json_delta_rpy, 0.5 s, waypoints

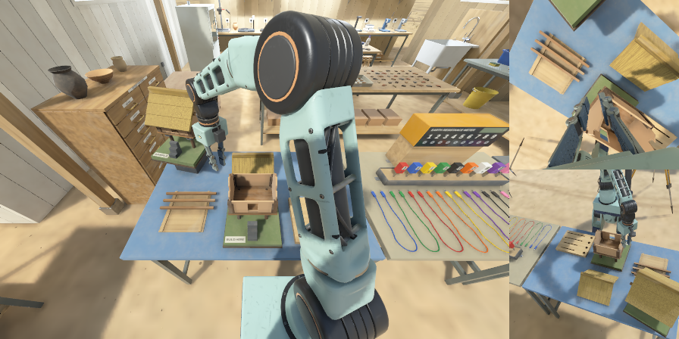R 475 277 252, -1 -1 -100, 78 -63 0, 25. Base. Head 0 47. Camera 0 135 721, 69 0 -73, 0 -100 0

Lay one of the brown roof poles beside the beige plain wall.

{"arm": {"position": {"x": 33.2, "y": 141.8, "z": -132.0}, "rotation": {"roll": 0.8, "pitch": -0.3, "yaw": 32.5}, "grip": 0.19}, "base": {"forward": 0.0, "left": 0.1, "turn_left": 0.0}}
